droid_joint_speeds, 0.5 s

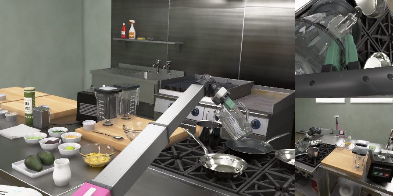R joints 82 106 386 398 -49 -91 25, -23 -1313 239, -72 -27 -64, -67 51 54, 9. Camera -754 359 655, 60 -77 -21, -79 -62 3

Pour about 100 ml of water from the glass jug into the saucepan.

[0.05, 0.05, 0.006, 0.005, 0.29, -0.04, 0.01, 1.00]
